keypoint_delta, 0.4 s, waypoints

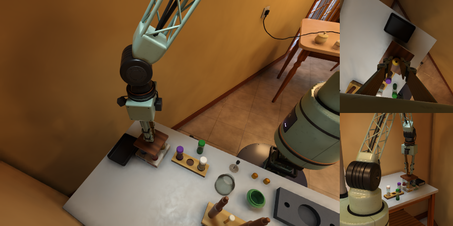R -97 600 393, 0 100 0, 9 0 100, 28. Camera 771, -2 76 64, 100 2 0

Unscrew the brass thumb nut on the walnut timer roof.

R500500500499500485501500515
